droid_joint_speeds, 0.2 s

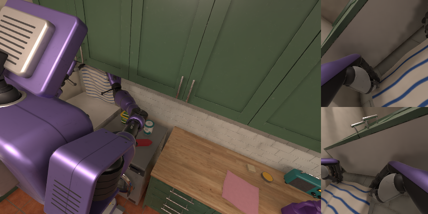R joints 70 -10 -86 47 79 32 -8, 949 405 472, 58 78 -24, 17 17 97, 0, tips 26 68 217, 37 90 220, 7 86 218, -22 88 213, -49 92 191. L joints 19 20 20 89 -57 12 75, 945 727 464, 97 14 -18, -18 -3 -98, 0, tips 25 -73 217, 38 -92 221, 7 -91 219, -22 -88 213, -48 -92 191. Torso joints 669. Camera -120 -542 1105, 78 22 -58, 39 -90 18

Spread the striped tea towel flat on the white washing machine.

[-0.21, 0.16, 0.24, 0.47, 0.17, -0.22, -0.54, 1.00, 0.000, 0.000, 0.000, 0.000, 0.000, 0.000, 0.000, 0.000, 0.000, 0.000, 0.000, 0.000, 0.000, 0.000, 0.000, -0.30, 0.16, -0.03, 0.23, 0.07, -0.12, 0.17, 1.00, 0.000, 0.000, 0.000, 0.000, 0.000, 0.000, 0.000, 0.000, 0.000, 0.000, 0.000, 0.000, 0.000, 0.000, 0.000, 0.000]
